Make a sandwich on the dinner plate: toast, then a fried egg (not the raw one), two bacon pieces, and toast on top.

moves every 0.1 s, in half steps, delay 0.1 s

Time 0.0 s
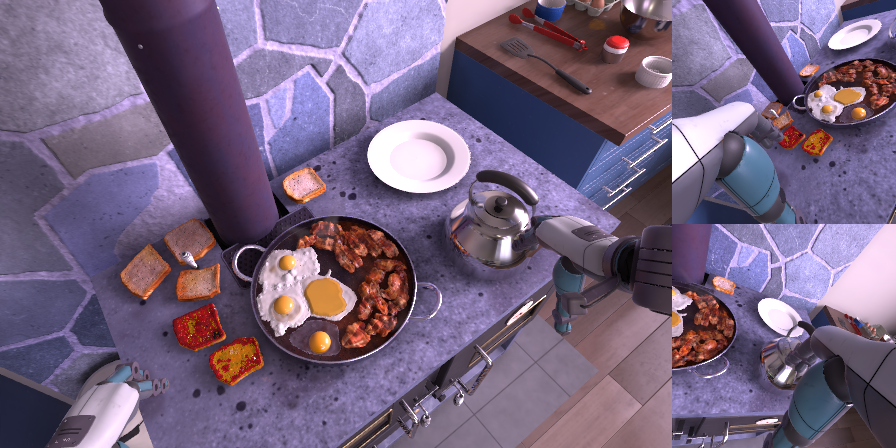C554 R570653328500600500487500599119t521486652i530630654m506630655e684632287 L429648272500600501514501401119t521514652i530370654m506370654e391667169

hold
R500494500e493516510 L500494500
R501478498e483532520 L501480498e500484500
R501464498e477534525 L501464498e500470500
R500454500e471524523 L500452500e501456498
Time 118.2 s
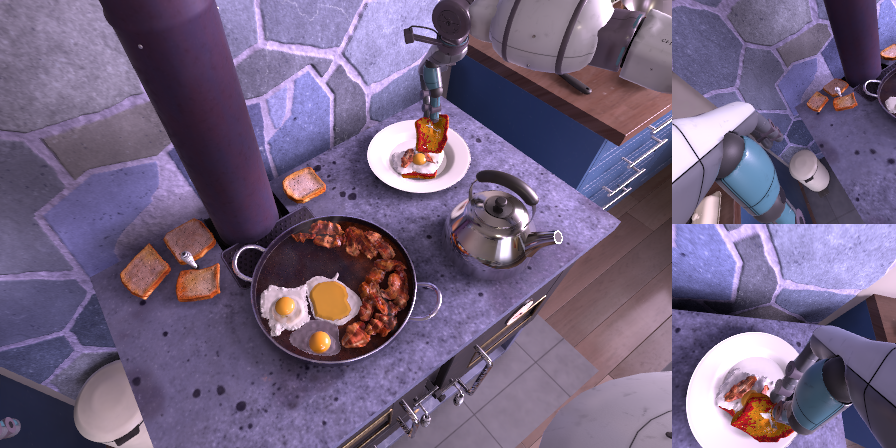C554 R547672454502590457494543590000t520541653i533557653m508559653e635605378 L404628257500600500557501418119t521514652i530370654m506370654e417646147

hold
hold
hold
R493514494
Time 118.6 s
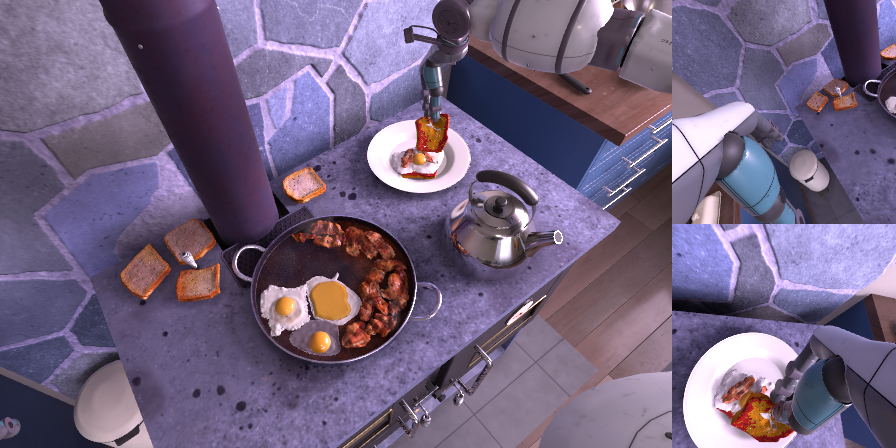C554 R547672455502591458495542590000t520541653i533557653m508559653e635605378 L404628257500600500557501418119t521514652i530370654m506370654e417646147

R486532490
R481544487
R481546487
R488546492e493510504
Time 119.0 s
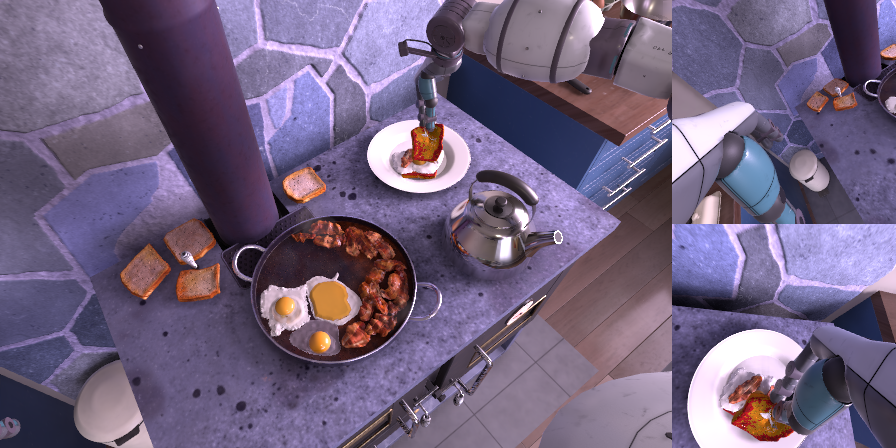C554 R544680452502591458495542590000t520541653i533557653m508559653e634607379 L404628257500600500557501418119t521514652i530370654m506370654e417646147

R494544500
R497536510
R499532518
R499528520
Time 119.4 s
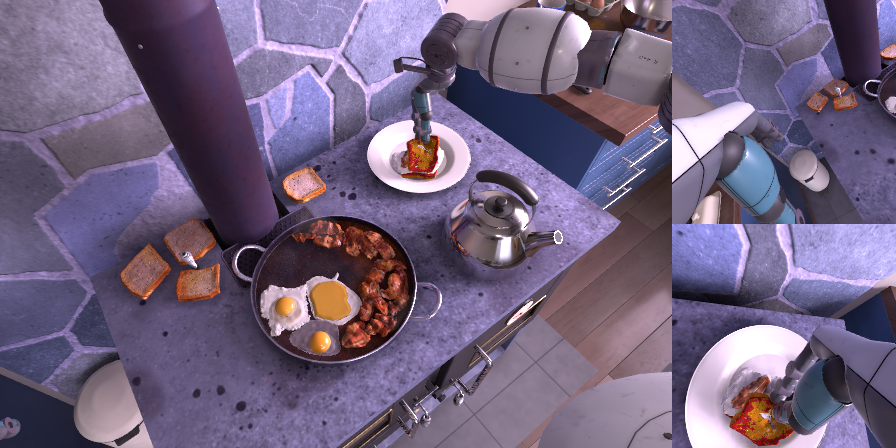C554 R543688453502591458495542590000t520541653i533557653m508559653e633610380 L404628257500600500557501418119t521514652i530370654m506370654e417646147

R499526520
R500522516
R501520513
R500512508t503517495i500501500m500499498
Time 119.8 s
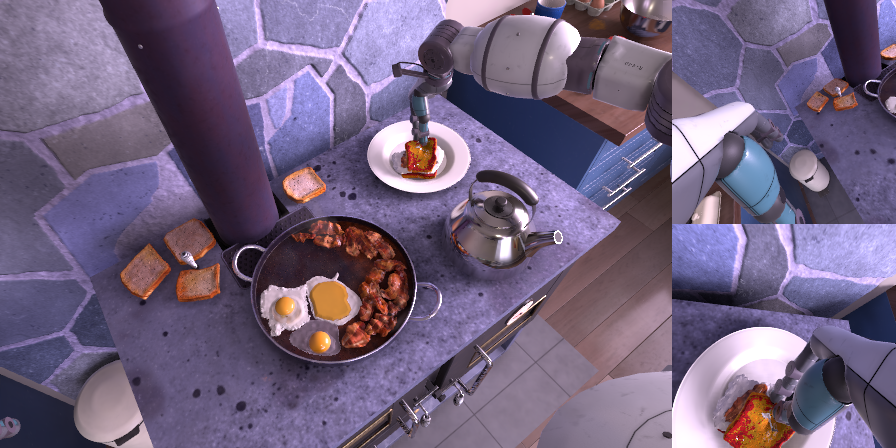C554 R543694457502590457495543590000t520541653i533557653m508559653e630614381 L404628257500600500557501418119t521514652i530370654m506370654e417646147

Rt502506499i501512502m501510501
Rt502498500i502517501m501518501
Rt501495500i501518501m501517501
Rt501493501i500517500m500513501
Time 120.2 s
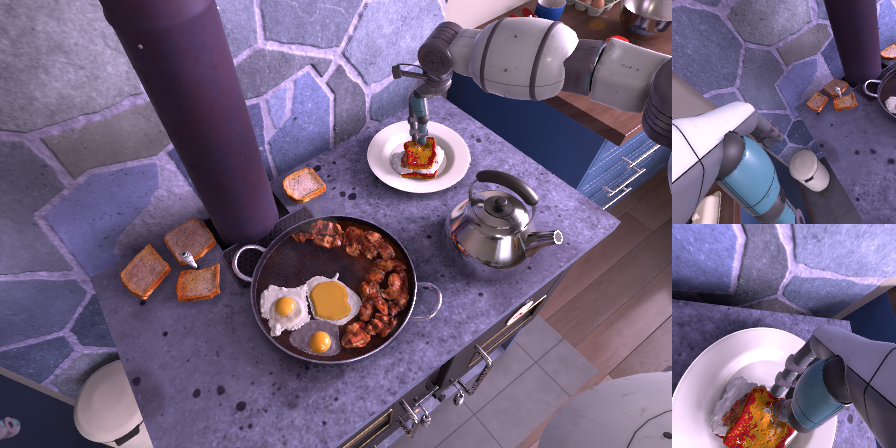C554 R543695458502591458495542590007t521543653i534569654m509572654e629615382 L404628257500600500557501418119t521514652i530370654m506370654e417646147

Rt500496500i499507500m500504500
Rt500499500
Ri500498500m500498500
R499498502
R499498504
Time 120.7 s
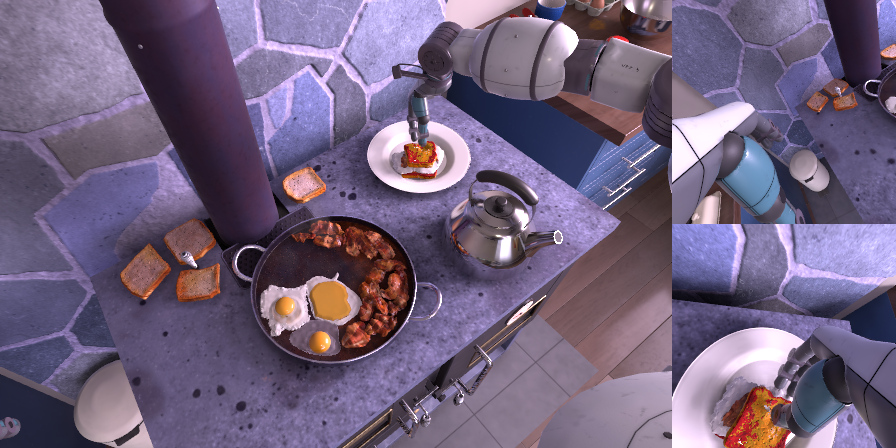C554 R543695458502591458495542590021t521537653i533579654m509579654e629615382 L404628257500600500557501418119t521514652i530370654m506370654e417646147

R499498504
R501500504
R501498504
R501498504
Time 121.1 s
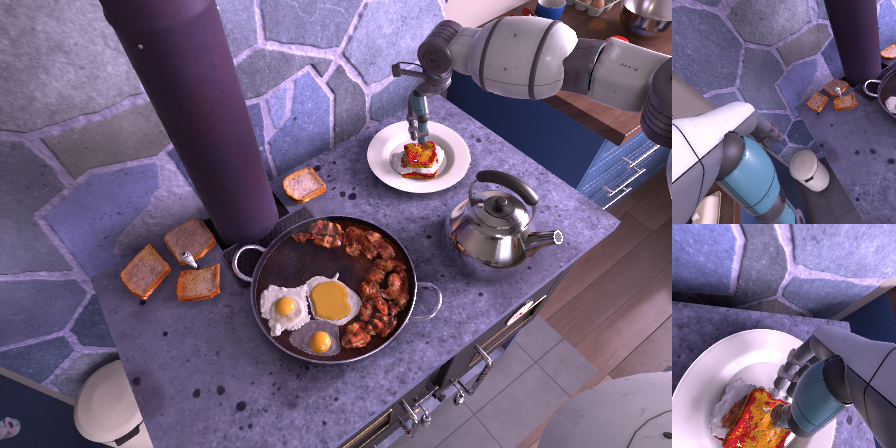C554 R543694459502591458495542590021t521537653i534578655m509578654e628615382 L404628257500600500557501418119t521514652i530370654m506370654e417646147

hold
hold
hold
R498480506e492484498
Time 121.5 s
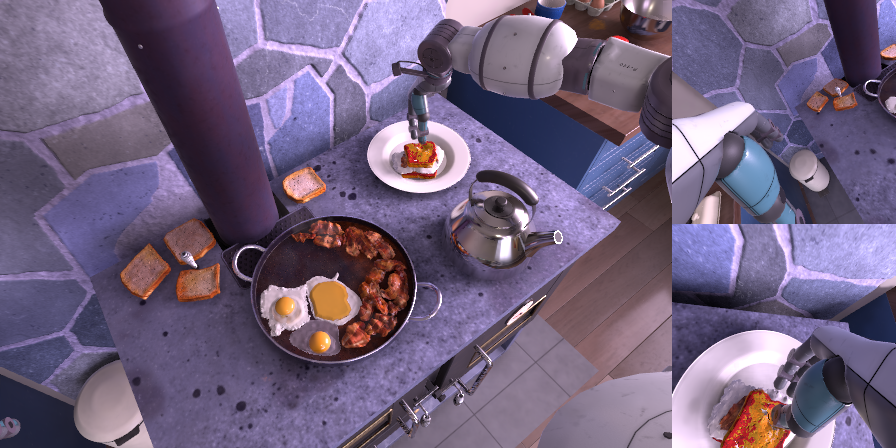C554 R543694459502591458495542590021t521538653i534578655m509578654e628615382 L404628257500600500557501418119t521514652i530370654m506370654e417646147

R497456510t500498500i500502500m500502500
R490432497t500495500i500505500m500506500
R485422479t500491500i500509500m500509500
R479418457t500489500i500511500m500511500e507460489
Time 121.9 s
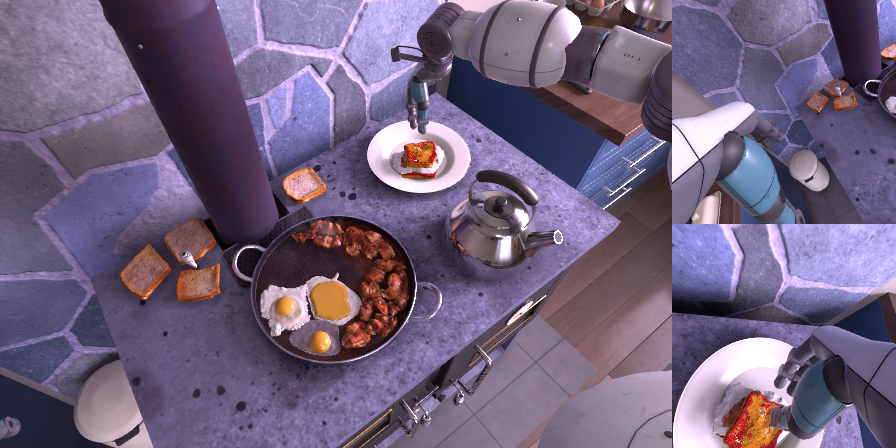C554 R541684459502591458495542590027t521535653i534581655m509582654e627611381 L404628257500600500557500418119t521514652i530370654m506370654e417646147

R473420439t500490500i500510500m500510500e512454485
R471424430e516468488
R473426433e515482492
R475432439e508480492
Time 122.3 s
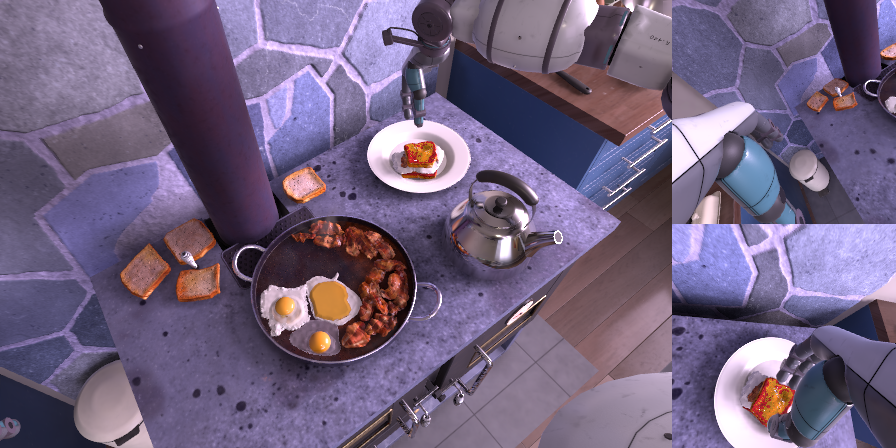C554 R536667446502591458495542591049t521524653i534592655m509593654e630603378 L404628257500600500557500418119t521514652i530370654m506370654e417646147

R477442448499498498500
R482458460
R488472474
R495488488
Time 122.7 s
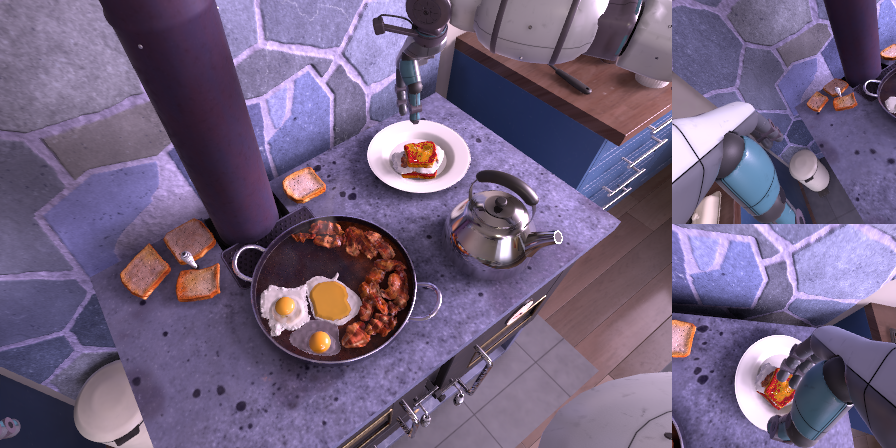C554 R531655436503591459495541591050t521523653i534593655m509593654e632598376 L404628257500600500557501418119t521514652i530370654m506370654e417646147

R499496498
hold
hold
hold
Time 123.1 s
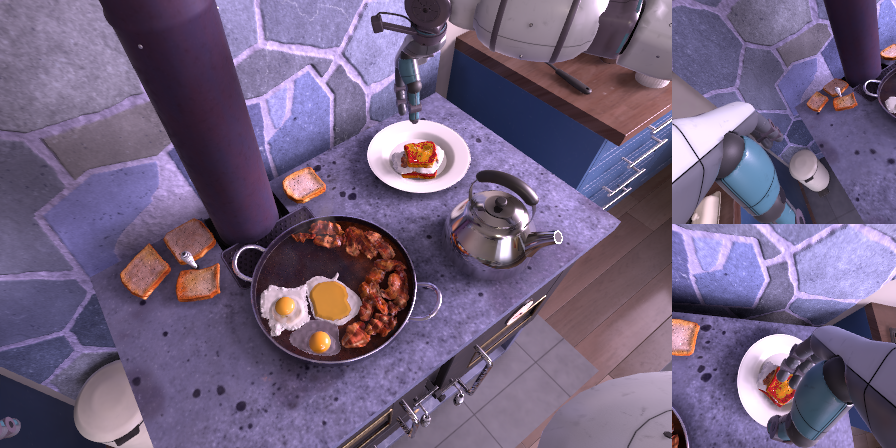C554 R531654435503591458495542591050t521523653i534593655m509593654e631598376 L404628257500600500557501418119t521514652i530370654m506370654e417646147

hold
hold
hold
hold
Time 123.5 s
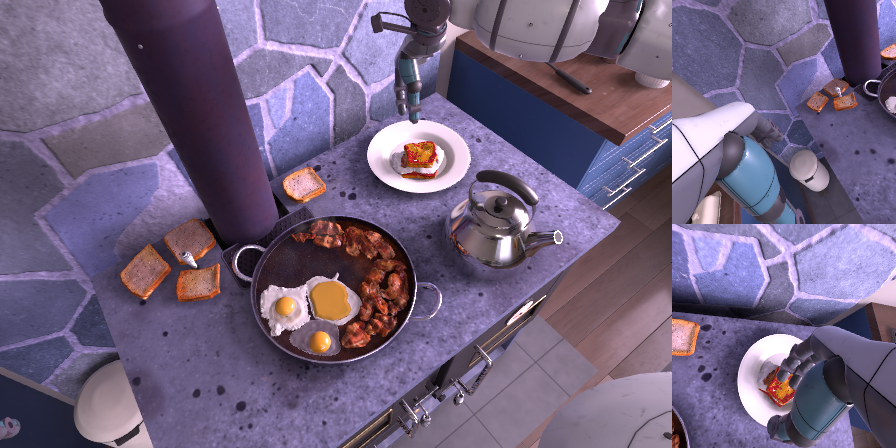C554 R531654435503591458495542591050t521523653i534593655m509593654e631598376 L404628257500600500557501418119t521514652i530370654m506370654e417646147

hold
hold
hold
hold
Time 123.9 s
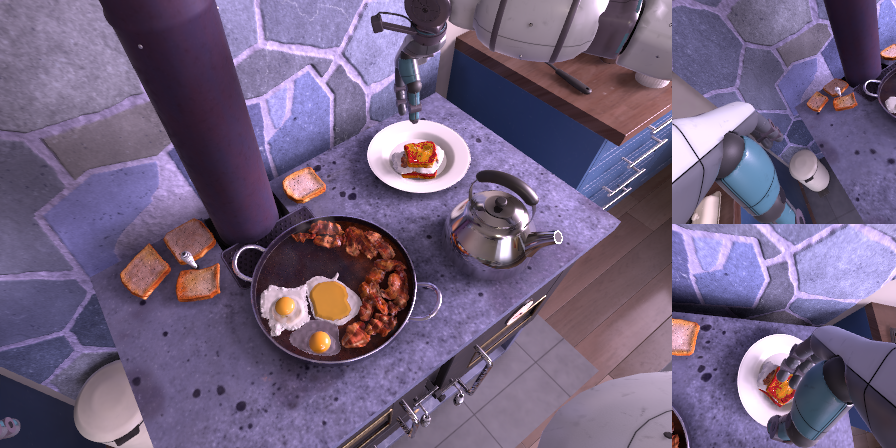C554 R531654435503591458495542591050t521523653i534593655m509593654e631598376 L404628257500600500557501418119t521514652i530370654m506370654e417646147

done
